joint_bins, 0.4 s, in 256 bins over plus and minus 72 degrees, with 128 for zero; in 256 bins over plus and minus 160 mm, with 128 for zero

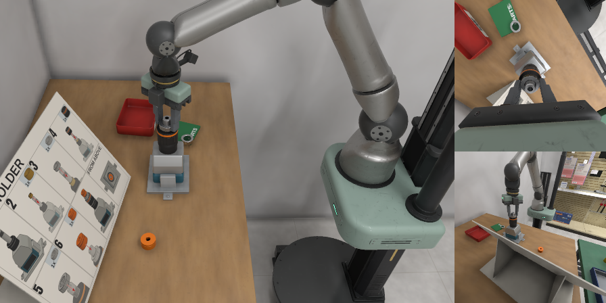R joints 23 28 30 91 -16 65 -43, 578 -12 187, 0 0 -100, -81 59 0, 38. Torso joints 460. Camera 528 818 868, -9 -73 -68, -100 6 7

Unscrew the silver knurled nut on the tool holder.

141 133 148 128 116 131 54 0 128
